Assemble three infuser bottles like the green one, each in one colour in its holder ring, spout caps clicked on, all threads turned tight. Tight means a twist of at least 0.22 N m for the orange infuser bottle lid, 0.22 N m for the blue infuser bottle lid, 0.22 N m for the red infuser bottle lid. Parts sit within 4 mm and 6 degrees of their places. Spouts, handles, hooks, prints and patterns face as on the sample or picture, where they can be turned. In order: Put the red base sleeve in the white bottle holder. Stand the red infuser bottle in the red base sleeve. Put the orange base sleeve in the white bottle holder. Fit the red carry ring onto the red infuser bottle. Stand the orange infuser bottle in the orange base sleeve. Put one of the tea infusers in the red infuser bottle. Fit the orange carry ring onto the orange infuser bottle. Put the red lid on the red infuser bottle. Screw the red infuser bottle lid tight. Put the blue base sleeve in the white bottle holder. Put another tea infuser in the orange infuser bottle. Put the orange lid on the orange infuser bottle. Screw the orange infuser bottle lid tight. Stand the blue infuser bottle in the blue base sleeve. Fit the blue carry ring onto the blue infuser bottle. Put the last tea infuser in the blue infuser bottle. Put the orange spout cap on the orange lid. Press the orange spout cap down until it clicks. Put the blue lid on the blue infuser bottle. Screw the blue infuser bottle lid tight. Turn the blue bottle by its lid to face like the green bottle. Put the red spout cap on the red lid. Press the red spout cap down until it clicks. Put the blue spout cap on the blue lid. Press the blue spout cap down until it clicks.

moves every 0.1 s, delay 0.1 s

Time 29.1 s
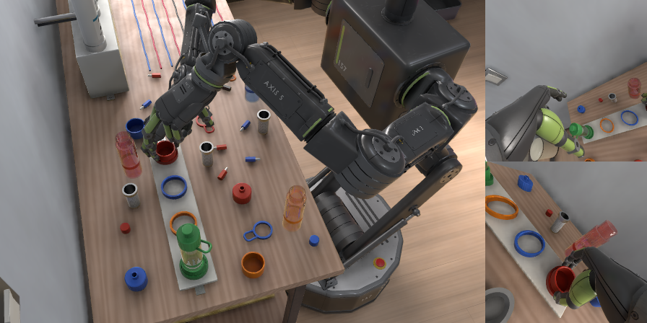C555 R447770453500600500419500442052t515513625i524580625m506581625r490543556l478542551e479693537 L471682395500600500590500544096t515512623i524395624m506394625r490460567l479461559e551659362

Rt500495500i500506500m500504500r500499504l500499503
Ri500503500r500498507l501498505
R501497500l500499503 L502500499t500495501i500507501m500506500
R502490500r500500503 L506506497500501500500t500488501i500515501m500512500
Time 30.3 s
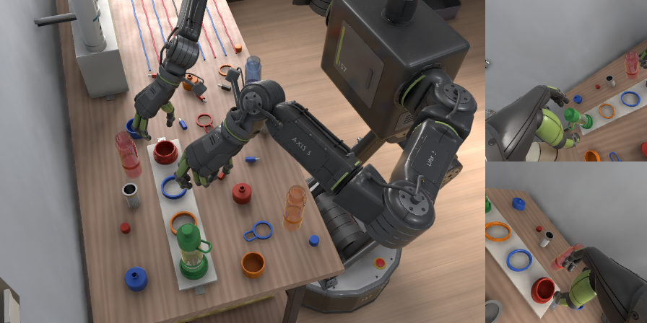C555 R444744451500600501419500442051t515513625i524579625m506579625r490541566l478539560e480680539 L484707385500600500594500534062t515490624i524414626m506413625r490460566l479461559e566674346

R469476481500500499500t500506499i500497499m500497499l501500499 L523546484500505499500r500500501
R469487481t500499500i500501500m500501500l500500501 L522545484500505500500t500506500m500498500
R473499484t500499500i500501500l500500501 L522545485500505500500
R482506490l500500501 L523546485500505500500e531517492
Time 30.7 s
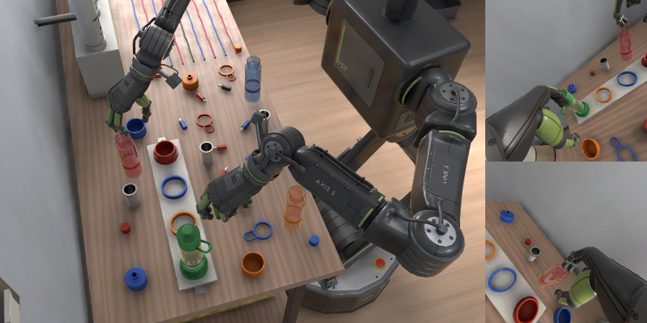C555 R432733443502600501419502441045t515517624i524577625m506577625r490541566l479539559e477676529 L494728378501600500596499526065t515493624i524413626m507413625r490460566l479461560e579685340

R490508495499500501500e498504489 L522547486500506500500
R497505499l500500499 L520546487500506500500
L518545488500505500500
L515543490500504500500
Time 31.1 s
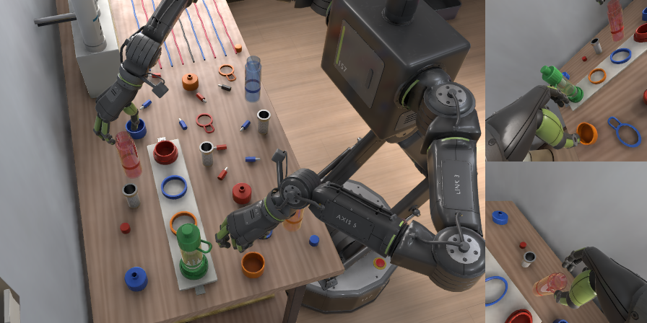C555 R426736440501600500419501441048t515515624i524578625m506579625r490541566l479539560e476678524 L503749372501600500598499518066t515494624i524413626m506413625r490460566l479461560e593692337

Rr500500501 L510537494500504500500
L506526497500503500500
L503517499500502500500
L502508500
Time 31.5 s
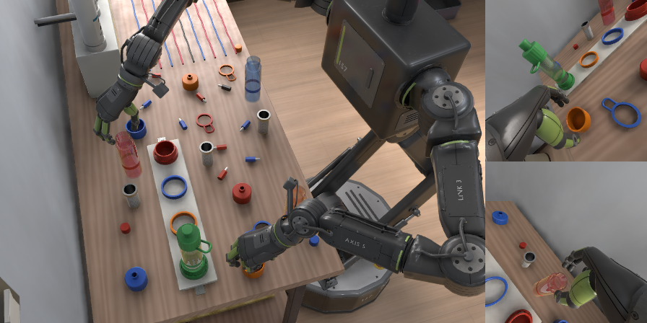C555 R426736440501600500419501441048t515515624i524578625m506579625r490540566l479539559e476678524 L508766368501600500599499512066t515494624i524413626m506413625r490460566l479461560e598698337

hold
hold
L500498501
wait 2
R500499501 L500499502
